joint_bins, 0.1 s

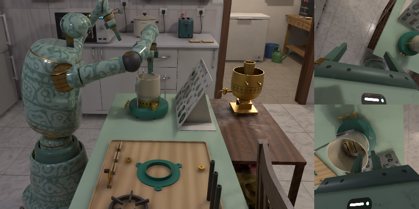R joints 119 10 -79 76 -131 135 38, 557 -26 225, 1 0 -100, 35 94 0, 26. L joints 163 74 -95 121 162 -136 100, 415 342 346, 42 0 -91, -1 -100 0, 110. Torso joints 178. Base. Camera 294 -1541 705, 18 90 -41, 98 -19 1

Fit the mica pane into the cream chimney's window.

132 134 129 133 128 134 137 59 128 128 128 128 128 128 128 255 128 128 128 128
